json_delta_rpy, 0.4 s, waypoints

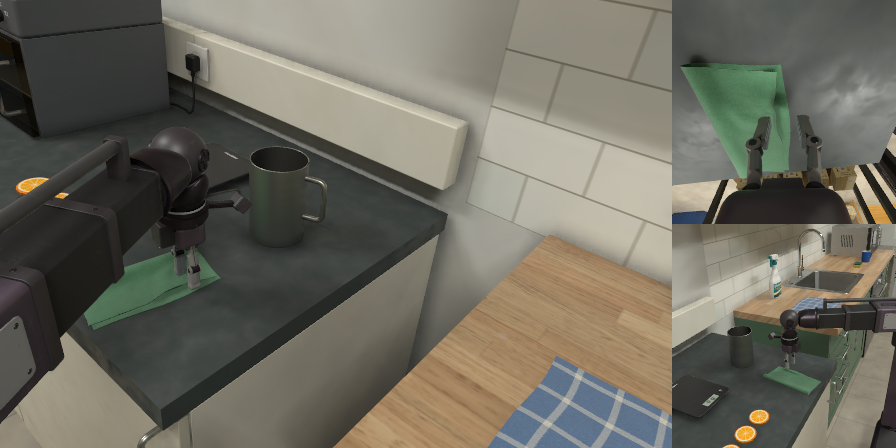R 353 -572 894, 0 0 -100, -99 15 0, 29. Camera -189 -206 1398, 51 -68 -53, -76 -65 9

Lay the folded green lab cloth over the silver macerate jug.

{"arm": {"position": {"x": 11.6, "y": -18.9, "z": -0.1}, "rotation": {"roll": 0.0, "pitch": 0.0, "yaw": 27.5}}}
